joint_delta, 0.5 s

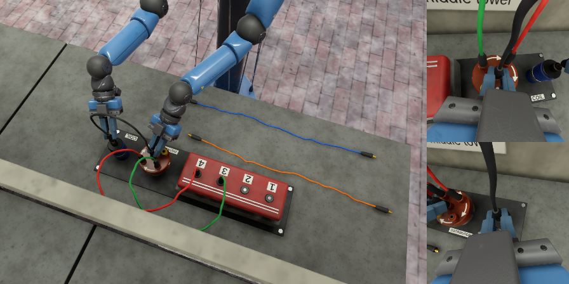R joints 9 16 81 25 -59 -36, 681 -233 160, 67 25 -70, 35 -94 0, 15. L joints -28 26 62 -12 -41 17, 685 -76 141, 71 -23 -67, -30 -95 0, 15. Torso joints 787. Base. Camera 970 198 1007, -40 -10 -91, -30 95 3

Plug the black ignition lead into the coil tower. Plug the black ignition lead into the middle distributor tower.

R499506461495512493485 L499498505496508503485 B500500500
